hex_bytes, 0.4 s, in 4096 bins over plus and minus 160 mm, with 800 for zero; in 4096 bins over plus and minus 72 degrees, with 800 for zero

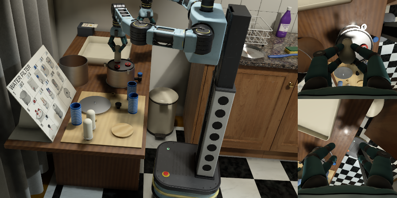R 21 640 1786, 0 100 -1, 92 1 38, 55, tips 18 -36 131, 19 36 131, -19 36 131, -19 -36 131. L -127 687 1567, 0 100 0, 98 0 -17, 14, tips 19 14 130, 19 -15 131, -19 -16 131, -19 16 130. Base. Camera 1681, 4 54 84, 100 -7 0

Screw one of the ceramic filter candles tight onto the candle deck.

80080080080080080080A800800800800800800800800800800800800800800800803802973D5D80889A82B80071884E80071184F8008FA859800800800
